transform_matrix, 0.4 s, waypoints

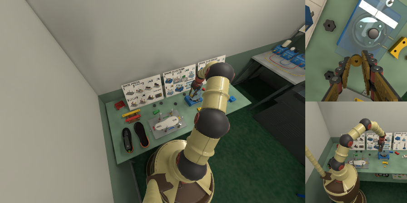R 619 -349 153, -1 -1 -100, -71 -70 1, 24. Base. Camera 50 174 1014, 54 -10 -84, -18 -98 0
matrix: 0.705 -0.710 -0.006 0.619 -0.710 -0.704 -0.012 -0.349 0.004 0.013 -1.000 0.153; gripper: 0.024
base: 0.000 0.000 0.000

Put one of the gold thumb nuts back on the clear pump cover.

matrix: 0.704 -0.710 -0.005 0.619 -0.710 -0.704 -0.013 -0.348 0.005 0.013 -1.000 0.149; gripper: 0.019
